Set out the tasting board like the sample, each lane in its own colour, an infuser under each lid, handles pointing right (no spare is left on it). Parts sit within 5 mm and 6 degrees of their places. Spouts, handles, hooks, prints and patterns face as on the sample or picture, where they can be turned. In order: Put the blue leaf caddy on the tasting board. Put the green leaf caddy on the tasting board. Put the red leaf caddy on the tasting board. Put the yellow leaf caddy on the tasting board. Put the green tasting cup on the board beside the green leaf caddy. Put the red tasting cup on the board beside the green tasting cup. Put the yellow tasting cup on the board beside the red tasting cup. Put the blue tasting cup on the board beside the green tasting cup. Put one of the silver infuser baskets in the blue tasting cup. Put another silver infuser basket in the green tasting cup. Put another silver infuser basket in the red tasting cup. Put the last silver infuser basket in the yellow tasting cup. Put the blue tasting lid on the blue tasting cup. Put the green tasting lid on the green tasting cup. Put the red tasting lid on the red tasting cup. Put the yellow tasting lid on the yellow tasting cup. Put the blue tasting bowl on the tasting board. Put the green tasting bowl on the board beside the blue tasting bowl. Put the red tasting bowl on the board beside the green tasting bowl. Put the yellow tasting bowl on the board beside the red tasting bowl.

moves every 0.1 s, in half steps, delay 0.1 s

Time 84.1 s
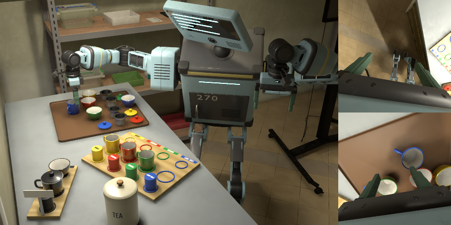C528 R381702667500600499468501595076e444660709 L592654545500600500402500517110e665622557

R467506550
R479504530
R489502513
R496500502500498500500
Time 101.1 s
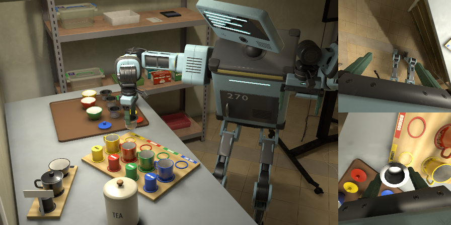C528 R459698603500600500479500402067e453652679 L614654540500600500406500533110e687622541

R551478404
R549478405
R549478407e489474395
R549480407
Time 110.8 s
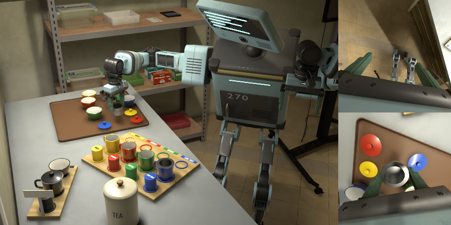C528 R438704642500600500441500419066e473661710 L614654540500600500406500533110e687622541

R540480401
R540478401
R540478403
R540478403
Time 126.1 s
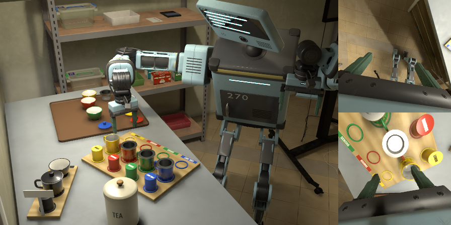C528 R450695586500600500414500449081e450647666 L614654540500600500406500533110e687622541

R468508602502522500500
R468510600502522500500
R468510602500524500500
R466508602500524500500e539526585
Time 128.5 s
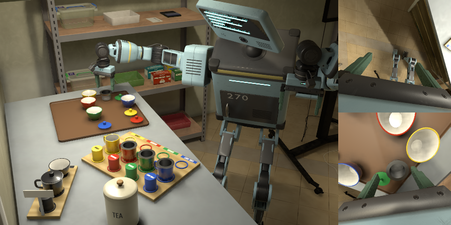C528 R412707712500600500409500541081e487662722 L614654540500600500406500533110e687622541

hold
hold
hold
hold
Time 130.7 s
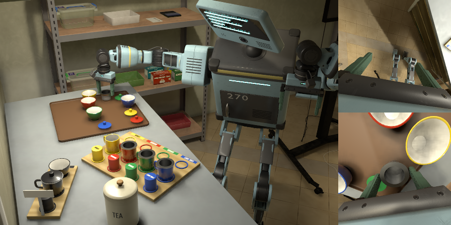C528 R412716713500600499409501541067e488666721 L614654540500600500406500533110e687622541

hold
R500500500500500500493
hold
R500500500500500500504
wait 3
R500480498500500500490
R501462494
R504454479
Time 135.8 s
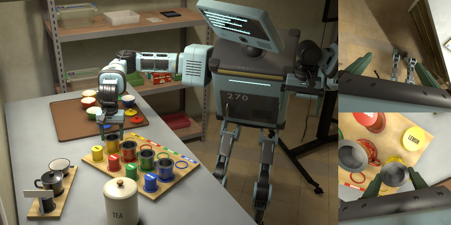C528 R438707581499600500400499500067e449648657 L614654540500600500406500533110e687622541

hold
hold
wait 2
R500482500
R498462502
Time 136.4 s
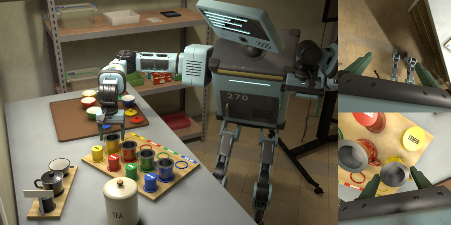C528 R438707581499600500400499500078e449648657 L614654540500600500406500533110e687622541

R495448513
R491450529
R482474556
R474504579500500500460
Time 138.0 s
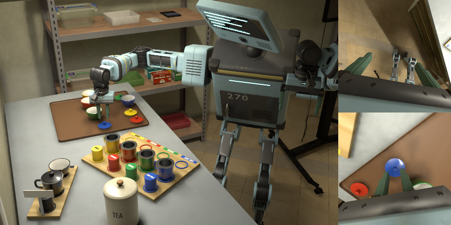C528 R420711636499600500400499500028e464657700 L614654540500600500406500533110e687622541

hold
hold
hold
R500520500500502498500
R500540502
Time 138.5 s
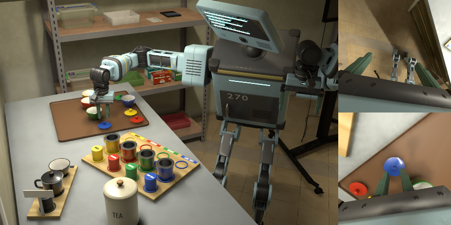C528 R420713637500600500400500500028e464657700 L614654540500600500406500533110e687622541

R500538502500500498500
R500524500
hold
R500504500
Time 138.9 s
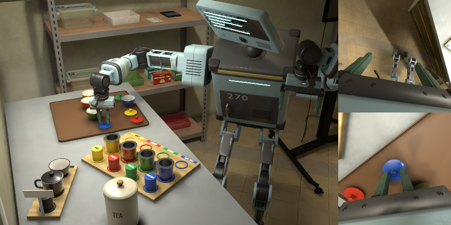C528 R420719637501600500400501500028e464658700 L614654540500600500406500533110e687622541

hold
R500500500
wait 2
R502500500500500500482
hold
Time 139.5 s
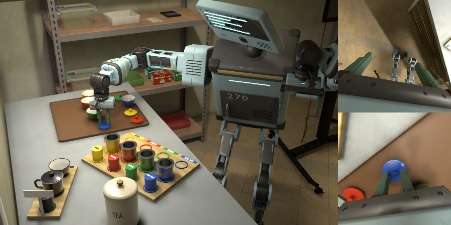C528 R420719637501600500400501500028e464658700 L614654540500600500406500533110e687622541

R500500500
R500500500500500500494
hold
R500500500500500500494
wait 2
R504482496
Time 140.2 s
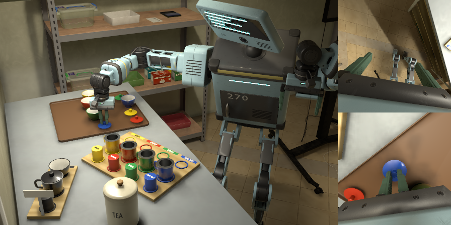C528 R420719637501600500400501500014e464658700 L614654540500600500406500533110e687622541

R511462485
R526448461
R544444439
R555448424
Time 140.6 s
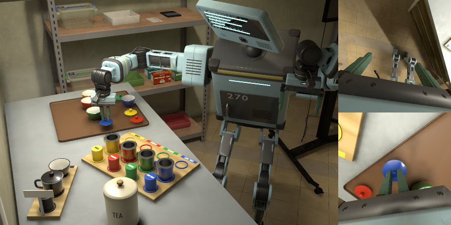C528 R426709629501600500400501500014e462657697 L614654540500600500406500533110e687622541

R558456420e471482455
R558462420e470478447
R560462420
R560462418
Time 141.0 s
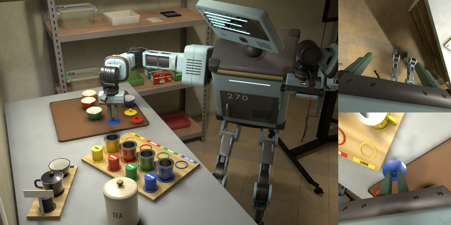C528 R440699609500600500400500500014e456653686 L614654540500600500406500533110e687622541

R562466415
R562474415
R564480415
R562488415
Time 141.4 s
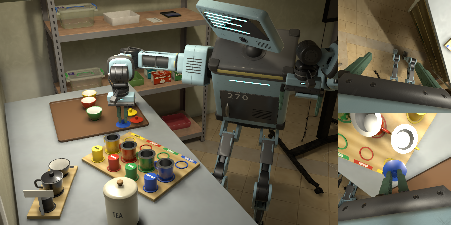C528 R453693591500600500400500500014e450649669 L614654540500600500406500533110e687622541

R564494413
R563498411e492482402
R563500411
R564500413
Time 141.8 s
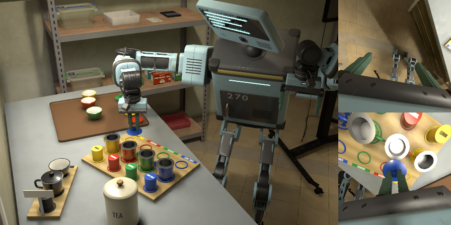C528 R465693574500600500400500500014e449644649 L614654540500600500406500533110e687622541

R564498413
R566498413
R564500413500500500500e526492401
R564500413
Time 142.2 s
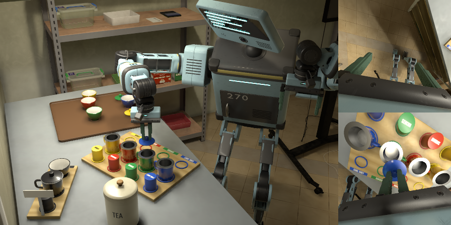C528 R479692555500600500400500501014e453640627 L614654540500600500406500533110e687622541

R564502413
R558504420
R549506431
R535510452e529508449
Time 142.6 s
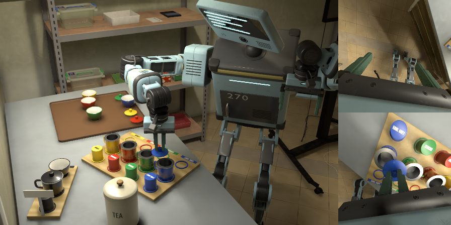C528 R491693537500600501400500501014e462639608 L614654540500600500406500533110e687622541

R519514474
R507510489
hold
hold
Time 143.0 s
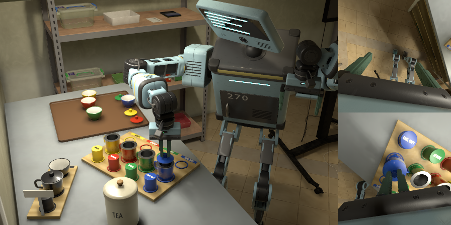C528 R494695533500600500400500501014e464640604 L614654540500600500406500533110e687622541

R500508502
R502518504
R500520504
R500516502
R500510500
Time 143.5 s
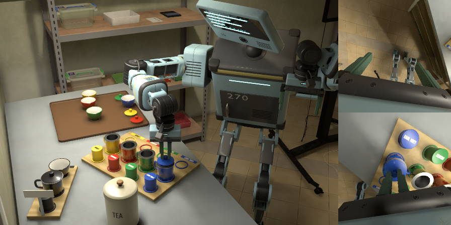C528 R494699534500600500400500501014e464642605 L614654540500600500406500533110e687622541

R500506500
hold
hold
R500500500
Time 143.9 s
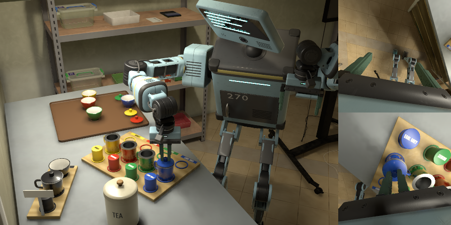C528 R494700534500600500400500501014e464642605 L614654540500600500406500533110e687622541

hold
R500500500500500500511
hold
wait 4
R500480500
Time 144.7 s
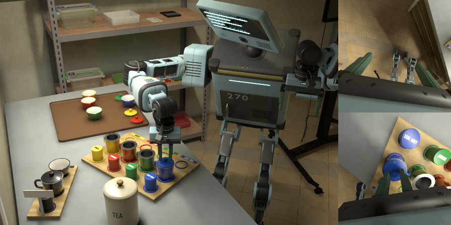C528 R494700534500600500400500501025e464642605 L614654540500600500406500533110e687622541

R500458500
R498434504
R493426515e495470515
R483442546e476482543
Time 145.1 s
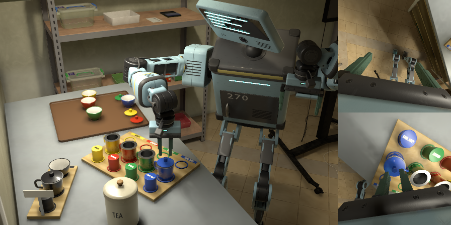C528 R494689535500600500400500501025e464636606 L614654540500600500406500533110e687622541

R472470577500500502503e461494568
R466494596e454508585
R464506602
R462514604
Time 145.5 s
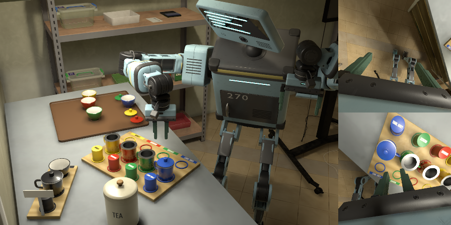C528 R488684552499600499400499500028e455637624 L614654540500600500406500533110e687622541

R462516604
R462516604
R462514604
R462514604
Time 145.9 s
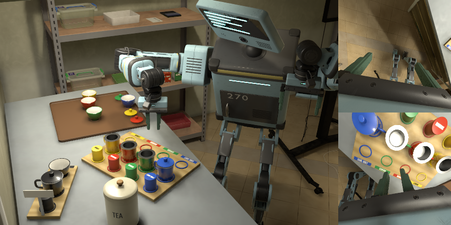C528 R480687574499600499400499500028e449641648 L614654540500600500406500533110e687622541

R462514604
R462514604
R462514604
R462514604
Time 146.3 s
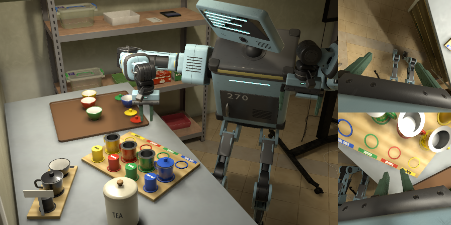C528 R472691597500600499400500500028e451649673 L614654540500600500406500533110e687622541

R462514604e540538615
R462514602
R462514602
R462512602
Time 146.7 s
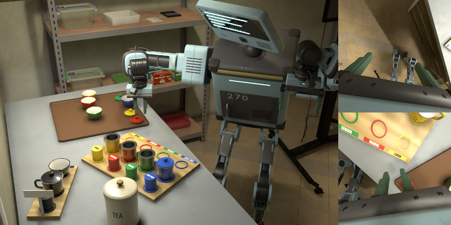C528 R464694620500600500400500500028e462658697 L614654540500600500406500533110e687622541

R462514604e576518595
R462514604e579502584
R462512602e580508574
R462514602e579512562
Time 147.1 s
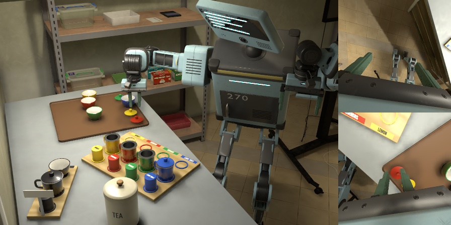C528 R456697642500600500400500500028e480661716 L614654540500600500406500533110e687622541

R462514602
R462514604
R462512602
R462514602
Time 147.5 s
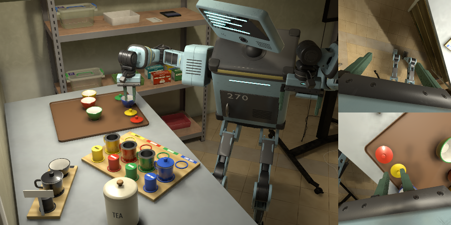C528 R448700665500600499400500500028e495664726 L614654540500600500406500533110e687622541

R462514602
R462514602
R462514602502500502500
R460516603
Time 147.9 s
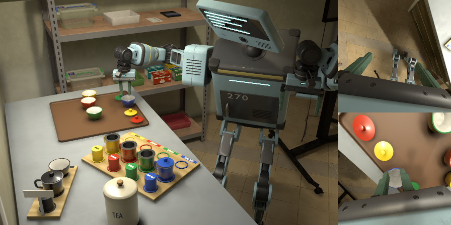C528 R441704688500600499400500500028e504664730 L614654540500600500406500533110e687622541

R462520602
R465526594
R470530579
R477526555
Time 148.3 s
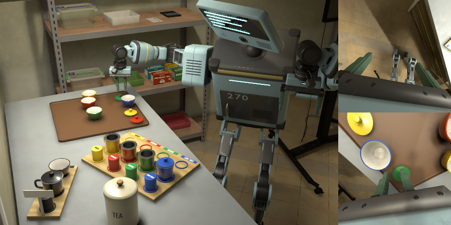C528 R433709711500600499400500500028e507664730 L614654540500600500406500533110e687622541

R485518532
R493508515
hold
hold
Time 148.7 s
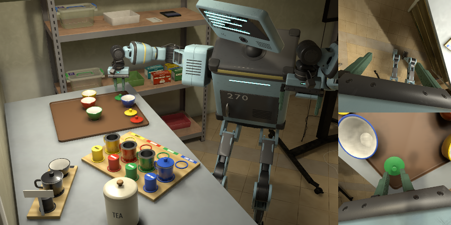C528 R431712715500600500400500500028e506665730 L614654540500600500406500533110e687622541

hold
hold
R500510498500500498500
R500522496
R500530496
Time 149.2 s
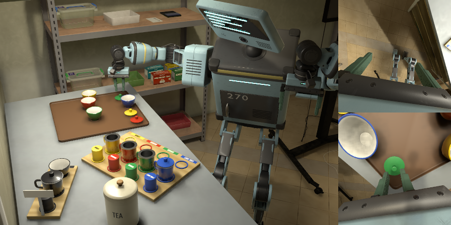C528 R431713715501600500400501500028e506666730 L614654540500600500406500533110e687622541

R500532500
R500526502
R500516500
R502508500
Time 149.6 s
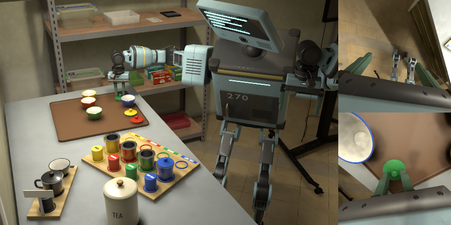C528 R431720715501600500400501500028e506668730 L614654540500600500406500533110e687622541

hold
R500500500
hold
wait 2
R500500500500500500481
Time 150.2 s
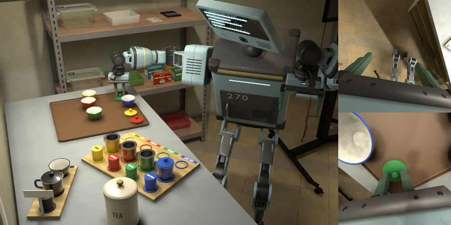C528 R431720715501600500400501500028e506668730 L614654540500600500406500533110e687622541

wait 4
R500500500500500500494
hold
hold
R500480500
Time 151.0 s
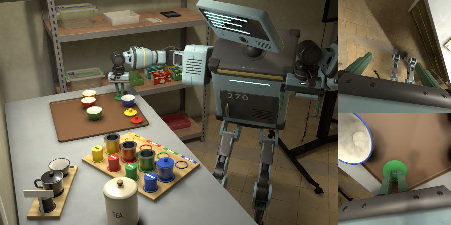C528 R431720715501600500400501500014e506668730 L614654540500600500406500533110e687622541

R500456498
R503432486
R507420469
R516434442
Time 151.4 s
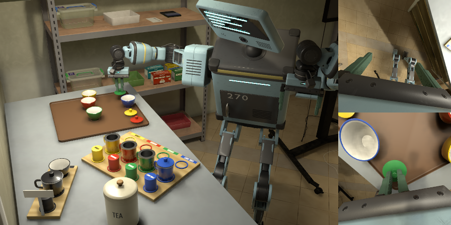C528 R432707712500600500400500500014e505663730 L614654540500600500406500533110e687622541

R526458417
R528478403
R530488396
R531494390
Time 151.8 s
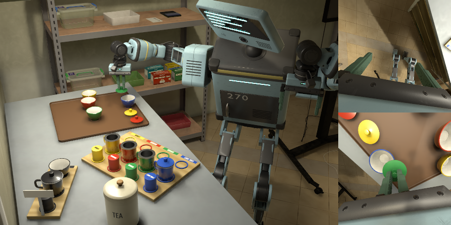C528 R438700689500600500400500500014e502662729 L614654540500600500406500533110e687622541

R531494392
R531494392
R531494392
R529494392
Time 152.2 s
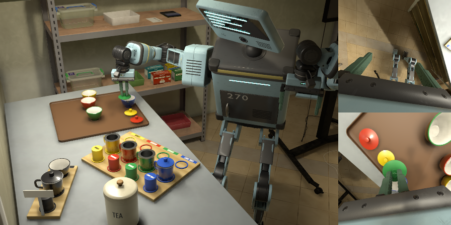C528 R444699668500600500400500500014e493662725 L614654540500600500406500533110e687622541

R529494392
R529494394
R531494394
R531494394
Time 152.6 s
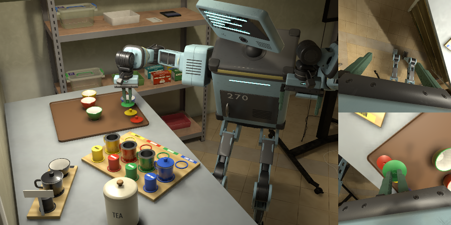C528 R451697642500600501400500500014e477660714 L614654540500600500406500533110e687622541

R529494394
R529494392
R529494392
R529494392
